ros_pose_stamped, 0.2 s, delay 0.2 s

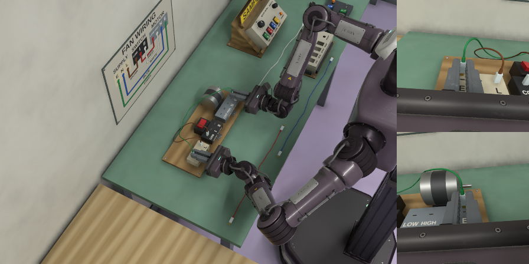R 592 -56 76, 98 0 -17, 0 -100 0, 8. L 594 261 75, 98 0 -19, 0 -100 0, 8. Base. Camera 88 1097 1667, 28 -48 -83, -88 -48 -2
right_pose: {position: {x: 0.5923, y: -0.0561, z: 0.0759}, orientation: {x: 0.766, y: -0.001, z: 0.642, w: 0.002}}
right_gripper: {position: 0.0084}
left_pose: {position: {x: 0.5938, y: 0.2613, z: 0.0750}, orientation: {x: 0.770, y: -0.002, z: 0.638, w: 0.000}}
left_gripper: {position: 0.0084}
base: {forward: 0.0000, left: 0.0000, turn_left: 0.000}

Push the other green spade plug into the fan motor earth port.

right_pose: {position: {x: 0.5924, y: -0.0560, z: 0.0764}, orientation: {x: 0.767, y: -0.001, z: 0.642, w: 0.002}}
right_gripper: {position: 0.0004}
left_pose: {position: {x: 0.5946, y: 0.2600, z: 0.0712}, orientation: {x: 0.767, y: -0.001, z: 0.641, w: 0.001}}
left_gripper: {position: 0.0004}
base: {forward: 0.0001, left: 0.0001, turn_left: 0.000}
